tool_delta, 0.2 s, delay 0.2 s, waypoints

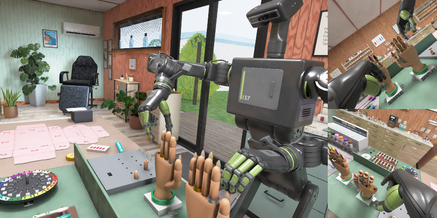R -2 206 607, 25 94 -25, -77 4 -64, 33, tips 15 10 125, 15 73 126, 6 43 74, -10 40 66, -21 39 59. L 173 278 465, -63 75 -20, 71 66 24, 8, tips 15 -36 124, 21 -58 125, 4 -58 125, -12 -58 122, -28 -60 109. Camera 1218, 1 21 98, 100 -6 0

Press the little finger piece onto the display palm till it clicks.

R436486530500480487489t500506500i500495500m500500500r500500499l501500500 L500500500498500500499t500500500i500500500m500500501r500499500
